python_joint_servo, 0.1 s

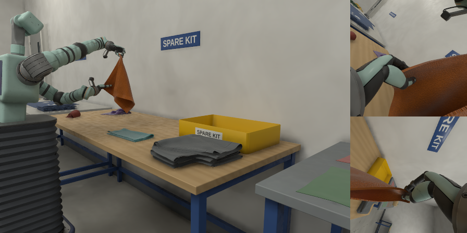R joints 123 6 -89 18 106 -151 86, 593 -127 473, -31 -77 -55, 88 -46 15, 0, tips 13 32 105, 19 42 106, 3 37 105. L joints 61 7 -61 92 88 126 -56, 553 -43 282, 94 -32 12, -32 -95 0, 6, tips 14 -32 103, 17 -49 104, 4 -51 104. Torso joints 254. Base. Camera -321 -1569 349, 68 71 -16, 72 -69 0
right.servo_j([2.139, 0.108, -1.551, 0.314, 1.856, -2.632, 1.500])
right.gripper.move(0.000)
right.move_thumb(0.013, 0.032, 0.105)
right.move_index(0.019, 0.042, 0.106)
right.move_middle(0.003, 0.037, 0.105)
left.servo_j([1.059, 0.114, -1.062, 1.607, 1.544, 2.202, -0.970])
left.gripper.move(0.006)
left.move_thumb(0.014, -0.032, 0.103)
left.move_index(0.017, -0.049, 0.104)
left.move_middle(0.004, -0.051, 0.104)
torso.move(0.254)
base.move(0.000, 0.000, 0.000)

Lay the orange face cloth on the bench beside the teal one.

right.servo_j([2.139, 0.108, -1.551, 0.315, 1.858, -2.633, 1.502])
right.move_thumb(0.017, 0.064, 0.089)
right.move_index(0.015, 0.020, 0.094)
right.move_middle(0.004, 0.029, 0.099)
left.servo_j([1.042, 0.126, -1.067, 1.623, 1.533, 2.204, -0.968])
left.gripper.move(0.009)
left.move_thumb(0.013, -0.029, 0.104)
left.move_index(0.017, -0.050, 0.105)
left.move_middle(0.004, -0.052, 0.104)
